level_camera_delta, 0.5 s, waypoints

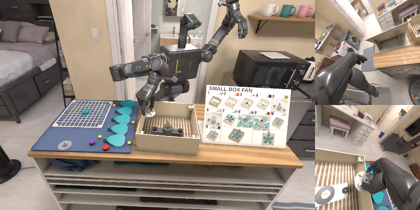R -35 480 680, -1 100 0, -62 -1 -79, 19, tips 15 25 124, 16 72 125, 6 45 62, -10 42 56, -22 42 51. L 500 198 1160, 0 100 0, -40 0 92, 96, tips 15 12 123, 21 -106 124, 4 -106 125, -13 -107 122, -28 -104 102. Base. Camera 640, 2 55 84, 100 -3 0

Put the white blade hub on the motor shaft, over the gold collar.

R600526508500500500485t502515496i501486497m500500501r500499501l501499501 L500500500500500500500 B500500500
